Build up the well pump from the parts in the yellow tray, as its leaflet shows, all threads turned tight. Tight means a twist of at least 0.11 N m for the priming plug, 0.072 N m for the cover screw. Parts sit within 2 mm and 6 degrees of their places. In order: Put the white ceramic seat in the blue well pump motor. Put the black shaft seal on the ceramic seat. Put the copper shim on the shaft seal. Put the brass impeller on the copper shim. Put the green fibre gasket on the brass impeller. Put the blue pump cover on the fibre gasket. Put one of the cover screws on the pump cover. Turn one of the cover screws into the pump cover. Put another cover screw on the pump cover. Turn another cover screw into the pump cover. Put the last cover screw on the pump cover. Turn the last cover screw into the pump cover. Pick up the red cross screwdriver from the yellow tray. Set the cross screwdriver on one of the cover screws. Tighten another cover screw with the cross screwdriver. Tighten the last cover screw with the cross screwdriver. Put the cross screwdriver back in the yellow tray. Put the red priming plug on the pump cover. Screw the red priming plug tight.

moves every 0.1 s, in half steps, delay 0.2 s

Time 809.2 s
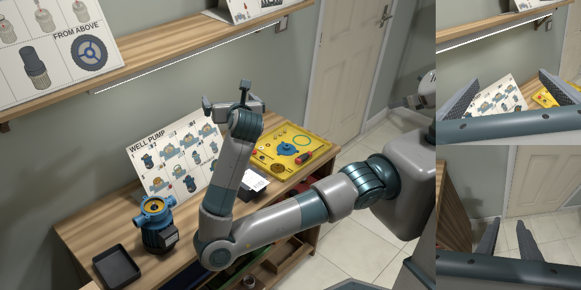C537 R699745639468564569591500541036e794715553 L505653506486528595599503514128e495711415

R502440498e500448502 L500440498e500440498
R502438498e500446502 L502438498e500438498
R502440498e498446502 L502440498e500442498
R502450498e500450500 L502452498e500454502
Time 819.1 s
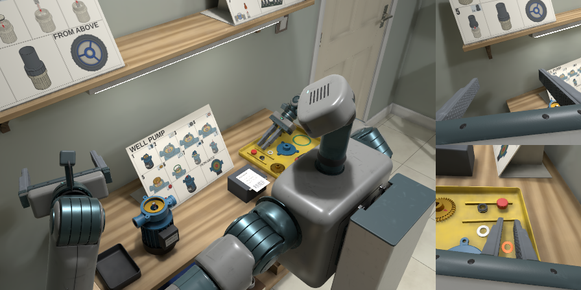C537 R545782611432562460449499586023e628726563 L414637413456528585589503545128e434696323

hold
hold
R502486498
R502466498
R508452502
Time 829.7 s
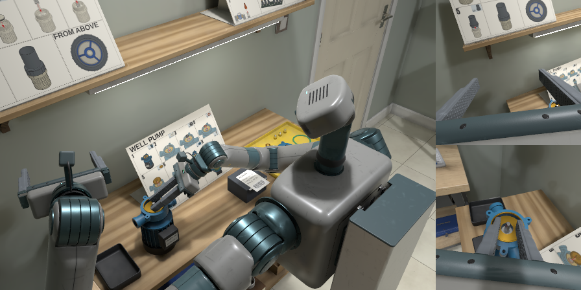C537 R443738479424562480474500597033e550740538 L413637412456528585589503545128e434695323

hold
R502480500
R506464502
R521448517
R539442537
R562444564500498500500
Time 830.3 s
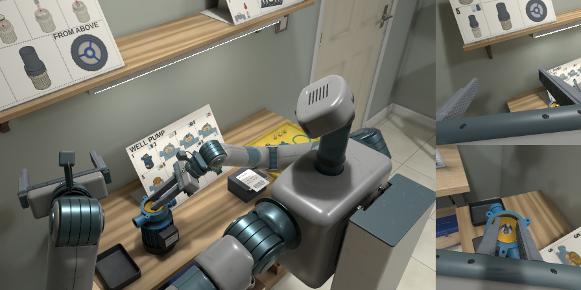C537 R443736479424562480474500597033e549739539 L413637412456528585589503545128e434695323

R579452582
R589462591500496500500
R591468595
R591478595500496500500
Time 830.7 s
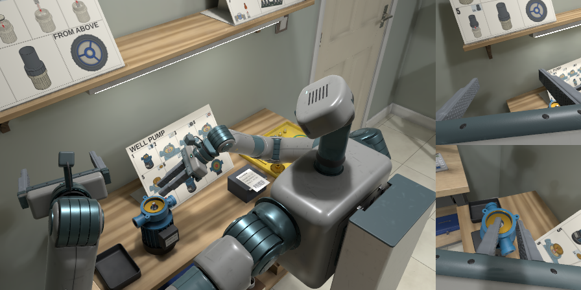C537 R451727488424562479474500596033e555734547 L413637412456528585589503545128e434695323

R593488597
R593504597500496500500
R593518597
R593532595500496500500
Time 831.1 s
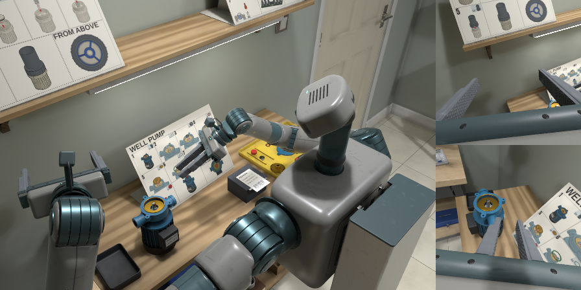C537 R466723504425562478472500596033e574730558 L413637412456528585589503545128e434696323

R591540591
R589546591500496498500
R587548591e642482502
R587550591500496500500
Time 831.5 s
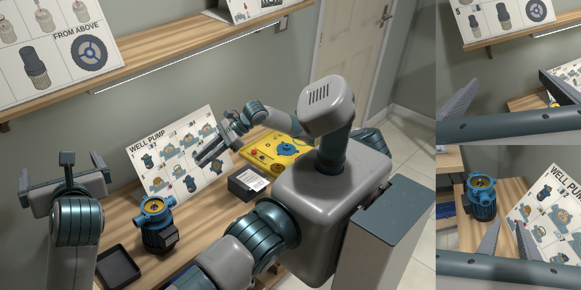C537 R481728521425562476470500595033e599730563 L413637412456528585589503545128e434696323

R589550591
R589550591502498500500
R589550591502498500500
R587550591
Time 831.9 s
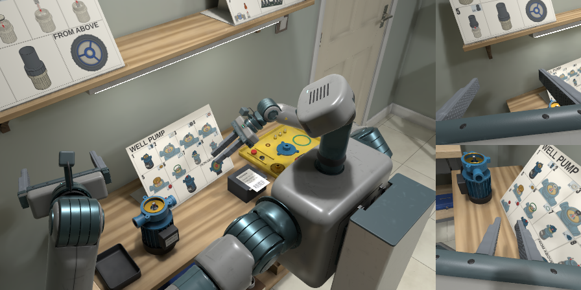C537 R496736537426562475468500595033e623727563 L413637412456528585589503545128e434696323

R587550591500496498500
R587550591
R587550591500496500500
R589550591
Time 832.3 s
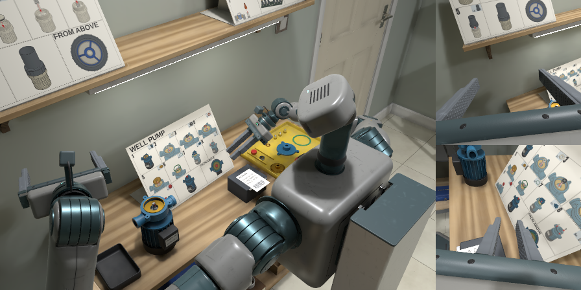C537 R510745552426563474466500594033e642722560 L414637412456528585589503545128e434696323

R589550591502498500500
R589550591502498498500
R587550589502496498500
R587550589
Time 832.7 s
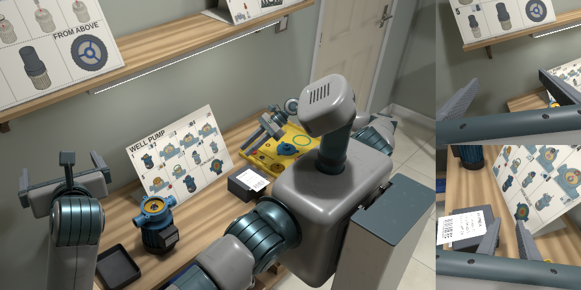C537 R525754568427563472465500594033e653718557 L414637413456528585589503545128e434696323

R585550587500496500500
R577550580
R564550566
R543550543
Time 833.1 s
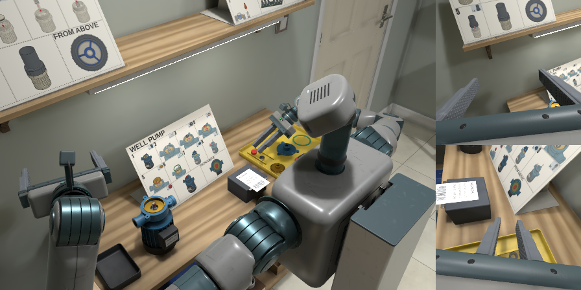C537 R539763584428563471463500593033e657717555 L414637413456528585589503545128e434696323

R525546523
R510532508
hold
R502504500
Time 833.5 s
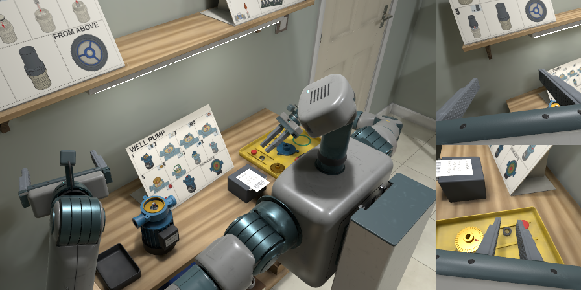C537 R547771593428563470462500592033e656719554 L414637413456528585589503545128e434696323

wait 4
R500498498
R498498498
hold
hold
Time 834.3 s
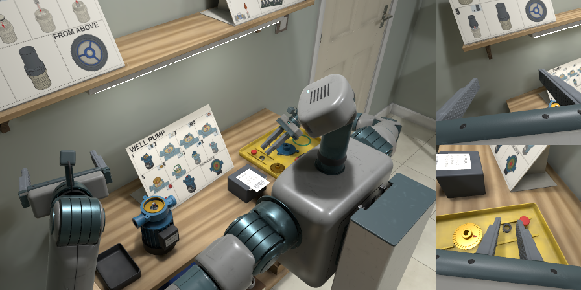C537 R548774594428563471462500593033e656720554 L414637413456528585589503545128e434696323

hold
R494514494500494500500
R488530490500490500500
R486540490500490498500
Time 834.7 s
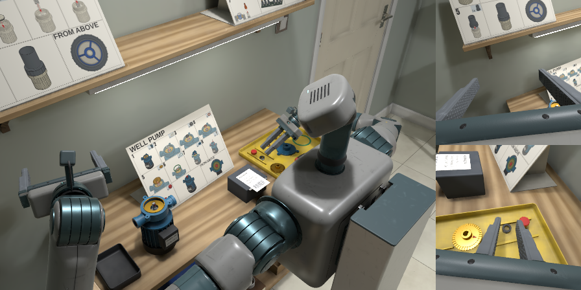C537 R547774594428563471462500592033e655720554 L414637413456528585589503545128e434696323

R490536494502492498500
R496524496
hold
hold
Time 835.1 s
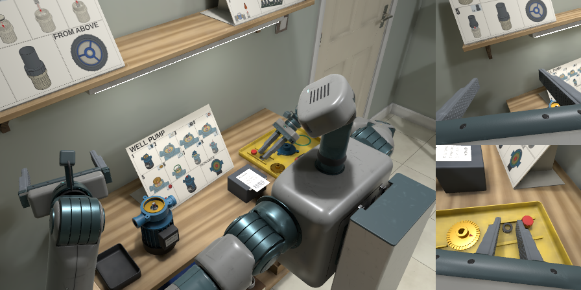C537 R545780593430564467457500590033e651724554 L413637413456528585589503545128e434696323

R502500498500500500487
hold
hold
R500500500500500500496
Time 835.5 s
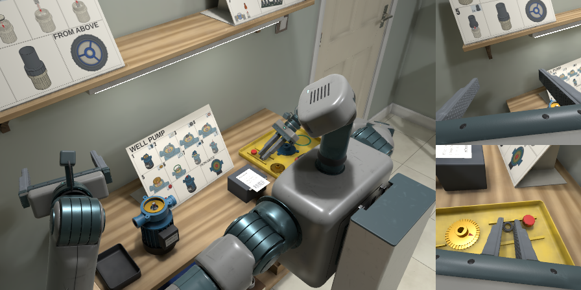C537 R545781592431564467456500590022e650725554 L414637413456528585589503545128e434696323

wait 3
R502482500
R500464498
R498442494
R493428482
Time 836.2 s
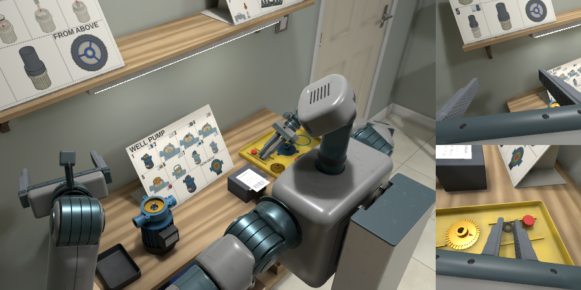C537 R545780593431564466456500590022e650725554 L414637413456528585589503545128e434696323

R483418457500502502500
R470414429
R459416407500504502500
R453418397
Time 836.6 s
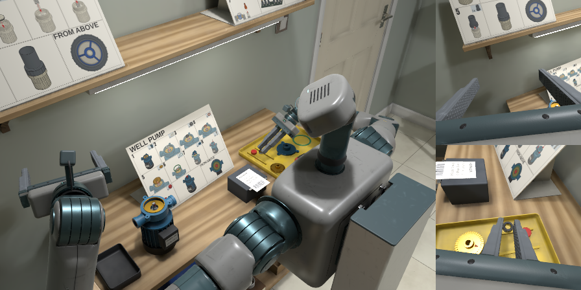C537 R543768589431564467457500590022e653720555 L414637413456528585589503545128e434696323

R451422393498504500500
R451422393
R451422393498504502500
R453422393
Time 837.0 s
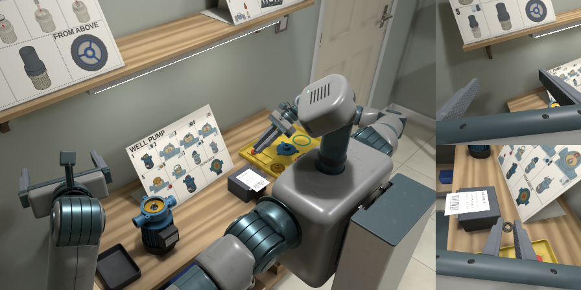C537 R535755571430564469459500591022e659713555 L414637413456528585589503545128e434696323

R453422393498504502500
R453420393
R451422393500504500500
R451422393
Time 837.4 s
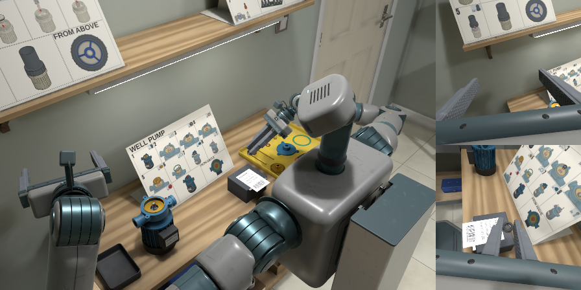C537 R527742554429564471462500592022e658710557 L414637413456528585589503545128e434696323

R451422395500504502500
R447422398498504502500
R433424408498504502500
R418428423498504500500
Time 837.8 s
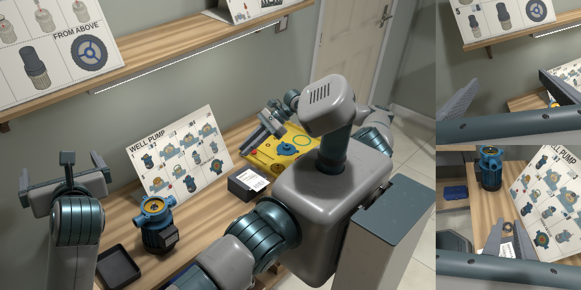C537 R518729535428564472464499593022e648712561 L413637413456528585589503545128e434696323

R404438427500504500500
R398446427500504500500
R397458417500504502500
R401470411500506502500
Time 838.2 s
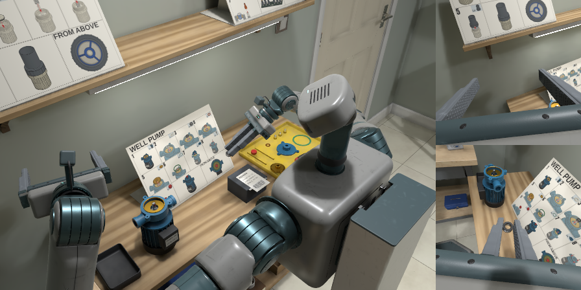C537 R504717522428564474466500594022e624716568 L413637413456528585589503545128e434696323

R407486403
R411498397500506502500
R413514399
R409524405500504502500
